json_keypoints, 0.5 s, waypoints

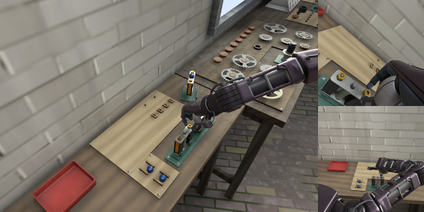R 555 -142 973, 0 0 -100, 100 10 0, 9, tips 13 24 104, 13 52 105, 6 38 58, -8 34 53, -18 34 48. Base. Camera 263 254 1536, 53 -47 -70, -66 -75 1
{"arm": {"points": [555.0, -142.7, 1093.1, 540.7, -143.7, 973.1, 569.3, -141.0, 973.1], "thumb": [12.9, 23.8, 104.3], "index": [13.5, 52.4, 105.4], "middle": [5.9, 37.9, 58.2], "ring": [-8.0, 34.2, 52.7], "little": [-18.3, 34.1, 47.6]}, "base": [0.0, 0.0, 0.000]}

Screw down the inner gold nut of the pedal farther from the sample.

{"arm": {"points": [554.9, -142.9, 1093.1, 544.9, -143.5, 973.1, 564.9, -141.6, 973.1], "thumb": [6.9, 35.3, 103.4], "index": [19.7, 41.0, 103.6], "middle": [5.9, 37.8, 57.3], "ring": [-8.1, 34.2, 52.9], "little": [-18.1, 34.1, 47.6]}, "base": [0.4, -0.2, 0.000]}
